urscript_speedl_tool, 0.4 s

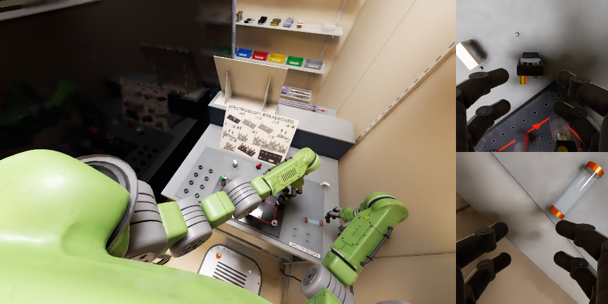R 480 728 148, 0 100 0, -46 0 89, 47, tips 18 -31 147, 18 32 147, -18 31 147, -18 -31 147. L 299 733 328, 0 100 0, 43 0 -90, 47, tips 18 31 146, 18 -31 147, -18 -31 146, -18 31 146. Base. Camera 813, 0 79 61, 100 0 0

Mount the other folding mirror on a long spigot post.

speedl(in_tool([0.001, 0.005, -0.002, 0.00, 0.00, 0.00]), a=5) # right
rq_move(160) # right
set_thumb([0.000, 0.000, 0.000]) # right
set_index([0.000, 0.000, 0.000]) # right
set_middle([0.000, 0.000, 0.000]) # right
set_ring([0.000, 0.000, 0.000]) # right
speedl(in_tool([-0.002, -0.003, 0.002, 0.00, 0.00, 0.00]), a=5) # left
rq_move(161) # left
set_thumb([0.000, 0.000, 0.000]) # left
set_index([0.000, 0.000, 0.000]) # left
set_middle([0.000, 0.000, 0.000]) # left
set_ring([0.000, 0.000, 0.000]) # left
set_base([0.000, 0.000, 0.000])
